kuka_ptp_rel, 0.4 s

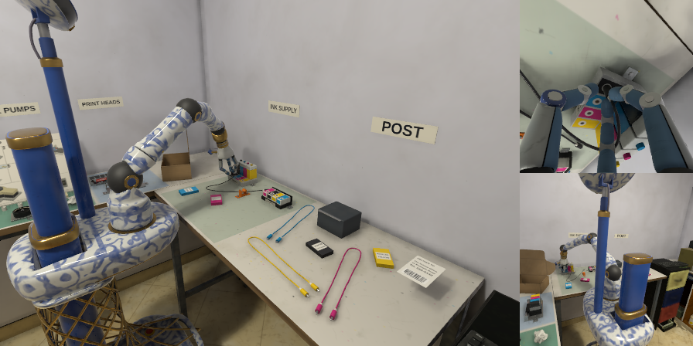R joints -8 50 32 76 139 -51 -130, 629 254 55, 27 1 -96, 96 2 27, 13, tips 0 -21 147, 10 7 144, -9 7 144. Torso joints 522. Base. Camera -138 -1014 602, 56 74 -36, 80 -60 0

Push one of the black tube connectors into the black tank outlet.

PTP_REL {A1 0.28, A2 -0.99, A3 0.62, A4 -0.07, A5 0.40, A6 -1.05, A7 -0.32}
GRIP(0.0)
